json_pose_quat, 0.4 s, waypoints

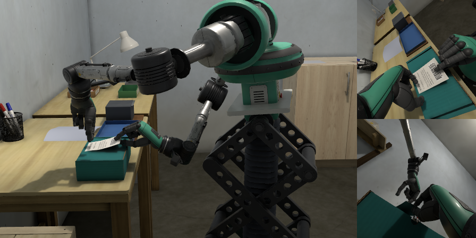R 405 211 91, 94 23 -26, 25 6 97, 0, tips 15 42 124, 17 52 125, 7 45 63, -10 43 56, -22 41 51. L 477 260 110, -10 22 -97, -36 90 24, 23, tips 15 -20 124, 15 -73 125, 6 -43 75, -10 -40 67, -21 -39 60. Base. Camera -145 1412 520, 27 -92 -27, -96 -27 -2
{"right": {"position": [0.405, 0.211, 0.091], "rotation": [0.377, 0.490, 0.623, 0.478], "gripper": 0.000, "thumb": [0.015, 0.042, 0.124], "index": [0.017, 0.052, 0.125], "middle": [0.007, 0.045, 0.063], "ring": [-0.010, 0.043, 0.056], "little": [-0.022, 0.041, 0.051]}, "left": {"position": [0.477, 0.260, 0.110], "rotation": [0.031, 0.188, -0.974, -0.119], "gripper": 0.023, "thumb": [0.015, -0.020, 0.124], "index": [0.015, -0.073, 0.125], "middle": [0.006, -0.043, 0.075], "ring": [-0.010, -0.040, 0.067], "little": [-0.021, -0.039, 0.060]}, "base": [0.000, 0.000, 0.000]}

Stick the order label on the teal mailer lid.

{"right": {"position": [0.405, 0.214, 0.090], "thumb": [0.017, 0.053, 0.120], "index": [0.018, 0.041, 0.120], "middle": [0.007, 0.044, 0.063], "ring": [-0.010, 0.042, 0.056], "little": [-0.021, 0.041, 0.051]}, "left": {"position": [0.479, 0.261, 0.080], "rotation": [0.124, 0.184, -0.970, -0.104], "thumb": [0.014, -0.020, 0.124], "ring": [-0.010, -0.041, 0.066]}, "base": [0.000, 0.000, 0.001]}
